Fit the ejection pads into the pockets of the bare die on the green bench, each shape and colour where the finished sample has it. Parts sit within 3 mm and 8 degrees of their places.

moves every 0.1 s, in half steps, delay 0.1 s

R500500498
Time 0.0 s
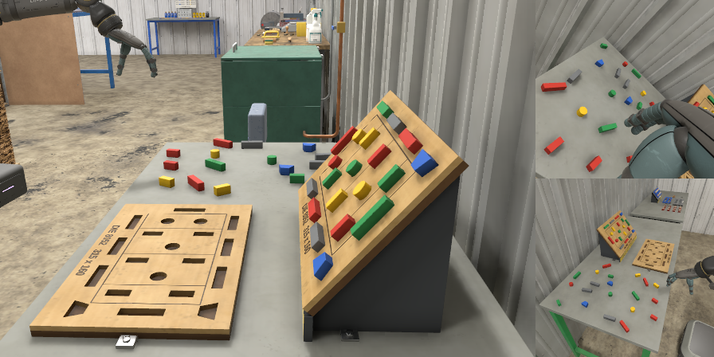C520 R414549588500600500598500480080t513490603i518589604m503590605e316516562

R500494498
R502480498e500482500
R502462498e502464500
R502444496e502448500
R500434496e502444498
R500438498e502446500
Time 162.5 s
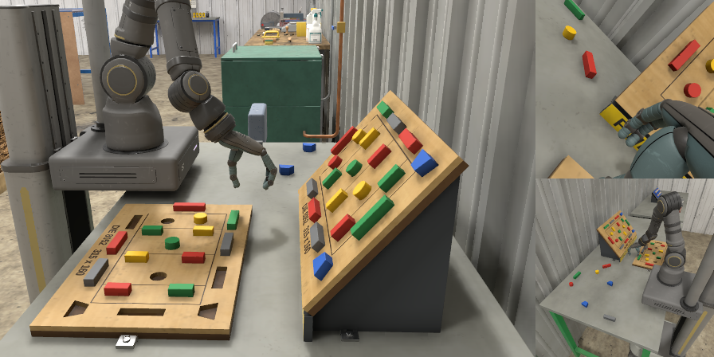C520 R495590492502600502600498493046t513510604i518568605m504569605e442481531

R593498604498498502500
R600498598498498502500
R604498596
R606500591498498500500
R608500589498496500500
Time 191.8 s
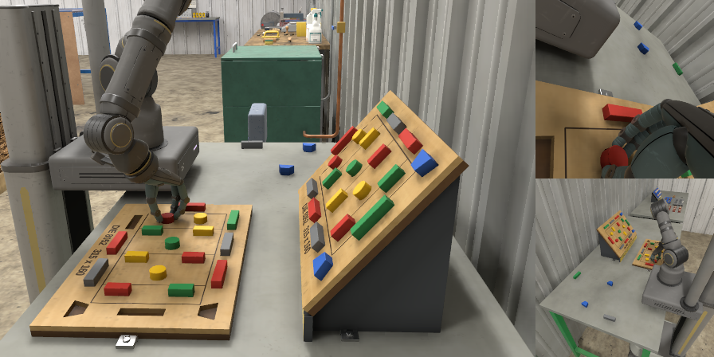C520 R451601476498600503574499567020t512520604i517553605m504553605e456497503

R502498500t500499500i500501500m500502500
R500496498t500499500i500502500m500502500
R502490500t500498500i500502500m500503500
R504476502t500493500i500510500m500509500e498488514
R510460506500498500500t500495500e495478528
R535452523502494500500t500498500i500506500
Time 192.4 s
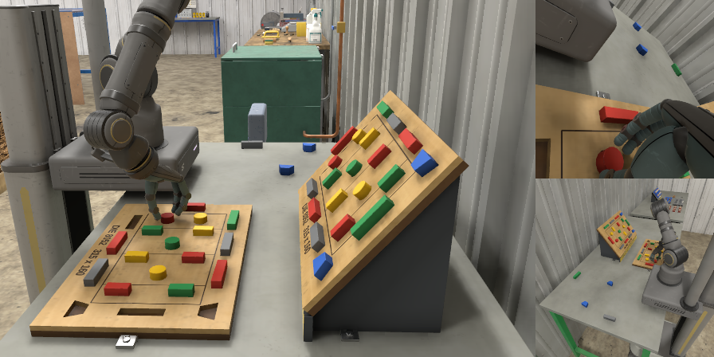C520 R452598476498600503574499568034t512515604i517562606m504561605e455495505

R563450542502488502500
R588464564502482502500
R600478578502480502500
R602490592502478502500
R596496600502478502500
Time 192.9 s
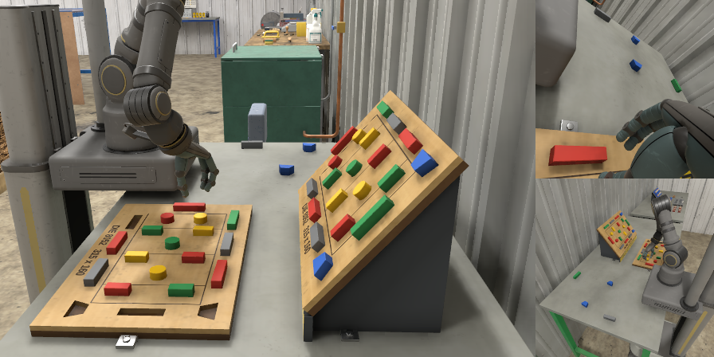C520 R468591489496600504565499576036t512515604i517564606m504563605e453488518

R589498608502478502500e493482556
R579500614502478502500e491484552
R569500622502478502500e487486548
R557500627502480502500e481486544
R545498631502480500500
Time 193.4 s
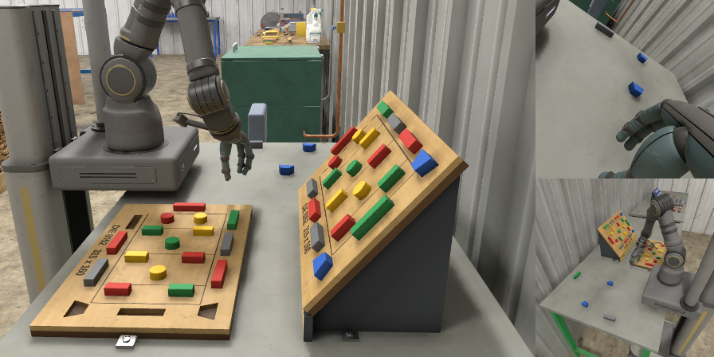C520 R485591513494600504552500585035t512515604i517564606m504563605e451484529

R535498633502480500500
R525500635502478502500
R519500638502478502500
R511500638502478502500
R505500638502478502500
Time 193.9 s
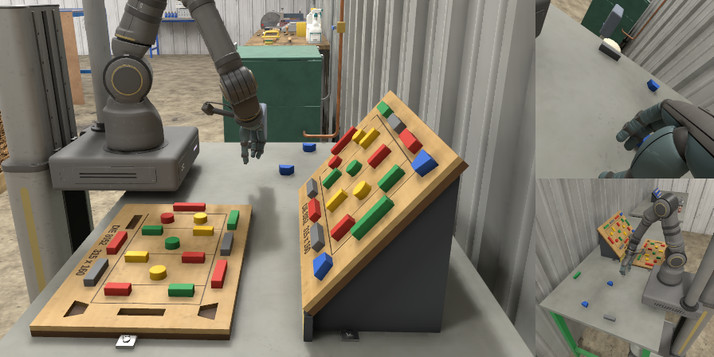C520 R491591542492600503538500592035t512515604i517564606m504563605e446482536

R499500638502480502500
R495500638502480502500
R491498638502478502500
R489498638502478502500
R489498638502478502500
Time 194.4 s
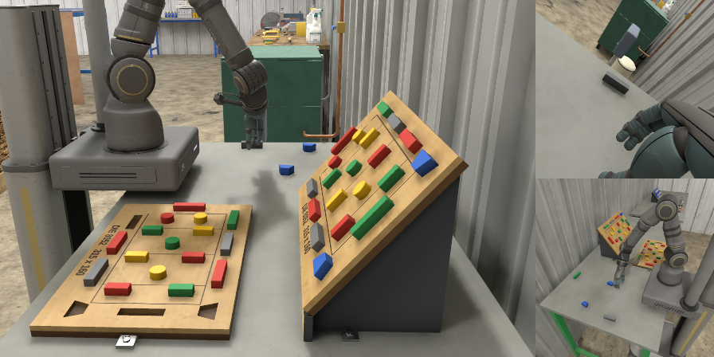C520 R490591571489599502523500597035t512515604i517564606m504563605e445482543

R489500638502478502500
R491500638502480502500e515516554
R493502636500480504500
R495508632500480502500
R497518622502480502500
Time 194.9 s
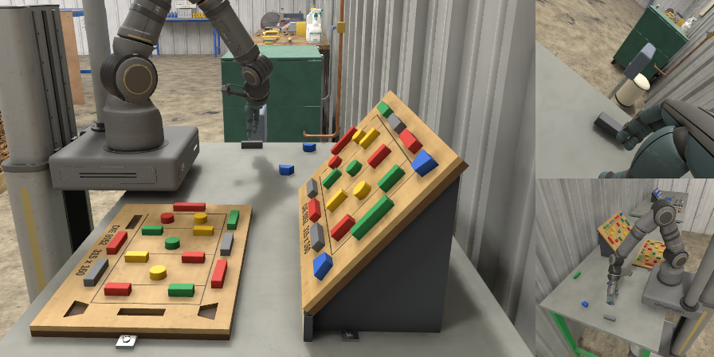C520 R488592601487599500508501600035t512515604i517564606m504563605e449486554

R500528592502484502500
R501534558502490502500
R503526526
hold
R502504500
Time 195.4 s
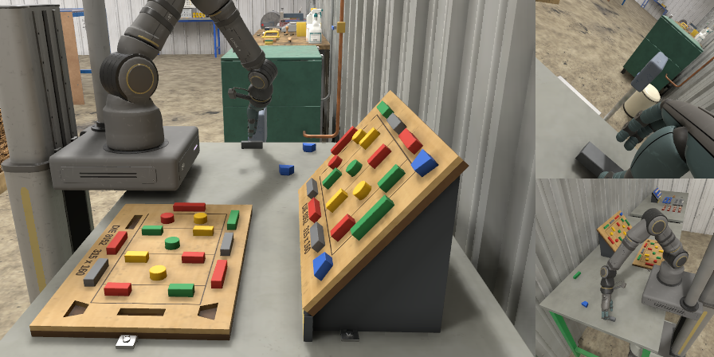C520 R488597614486599500500500600035t512515604i517564606m504563605e454491561

hold
hold
R500498498500498500500
hold
hold
hold
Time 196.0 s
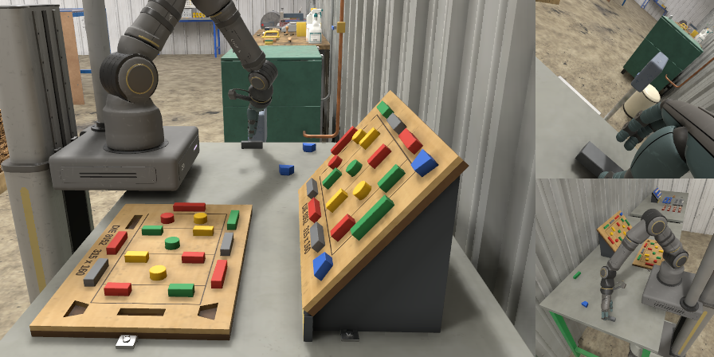C520 R488597614486599500500500600035t512515604i517564606m504563605e454492561

R502512498t500505500i500494500m500495500
R504524498502502500500
R504530498i500494500
R502528498t500504500i500494500m500495500
R502520498i500494500
